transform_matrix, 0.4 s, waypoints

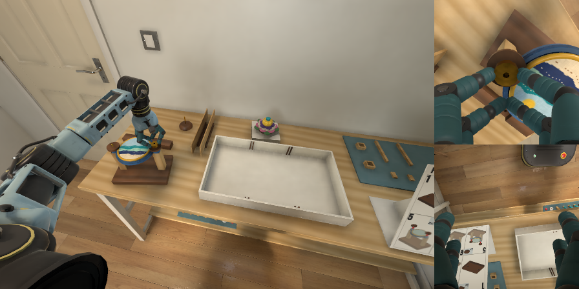R 308 -360 371, 0 0 -100, 0 100 0, 112, tips 19 -66 131, 19 66 131, -19 66 131, -19 -66 131. L 520 441 179, 0 0 -100, -81 59 0, 21, tips 19 18 131, 19 -19 131, -19 -6 126, -19 6 127. Base. Head 20 46. Camera 129 28 680, 65 24 -72, 34 -94 0
right matrix: -1.000 -0.001 -0.002 0.308 -0.001 1.000 0.000 -0.360 0.002 0.000 -1.000 0.371; gripper: 0.112; thumb: 0.019 -0.066 0.131; index: 0.019 0.066 0.131; middle: -0.019 0.066 0.131; ring: -0.019 -0.066 0.131
left matrix: -0.588 -0.809 -0.001 0.520 -0.809 0.588 -0.003 0.441 0.003 -0.001 -1.000 0.179; gripper: 0.021; thumb: 0.019 0.018 0.131; index: 0.019 -0.019 0.131; middle: -0.019 -0.006 0.126; ring: -0.019 0.006 0.127
base: 0.000 0.000 0.000
head: 0.350 0.798

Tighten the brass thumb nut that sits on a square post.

right matrix: -1.000 -0.001 -0.002 0.308 -0.001 1.000 0.001 -0.360 0.002 0.001 -1.000 0.370
left matrix: -0.990 0.140 -0.001 0.527 0.140 0.990 0.001 0.423 0.001 0.001 -1.000 0.179; gripper: 0.006; thumb: 0.018 0.004 0.126; index: 0.019 0.002 0.123; middle: -0.019 0.001 0.123; ring: -0.019 -0.001 0.123
head: 0.348 0.799
